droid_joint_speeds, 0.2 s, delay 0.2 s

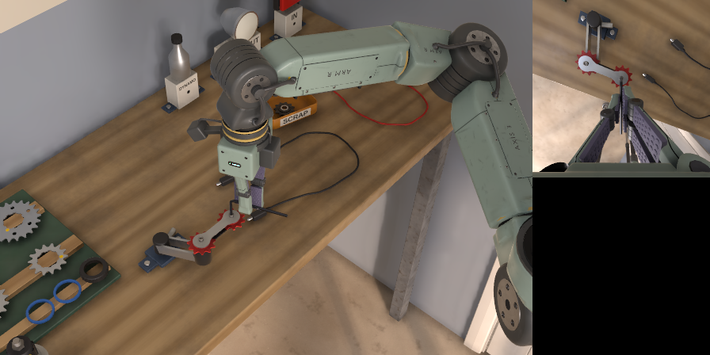R joints 60 111 -72 104 -65 101 47, 670 -22 126, 1 0 -100, 5 -100 0, 3. Torso joints 548. Camera 361 633 940, 27 -63 -72, -92 -39 0

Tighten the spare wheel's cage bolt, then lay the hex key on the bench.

[-0.03, 0.12, -0.10, -0.03, 0.08, -0.08, 0.70, 1.00, 0.002]
